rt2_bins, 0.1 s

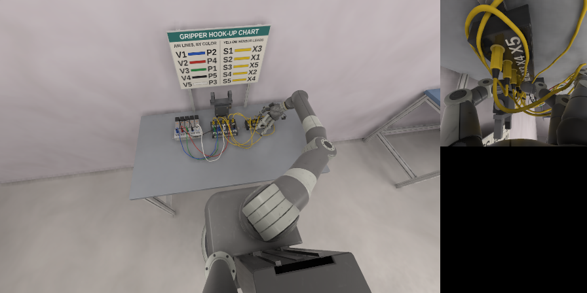R 695 -230 910, 19 66 -73, -95 32 4, 24, tips 0 -25 158, 30 120 161, 0 23 160, -30 117 164. Base. Camera 7 146 1762, 51 -8 -86, -15 -99 0

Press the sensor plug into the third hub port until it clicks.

0 128 128 128 128 128 128 214 128 128 128 128 128 128 128 128 128 128 128 128 128 128 128
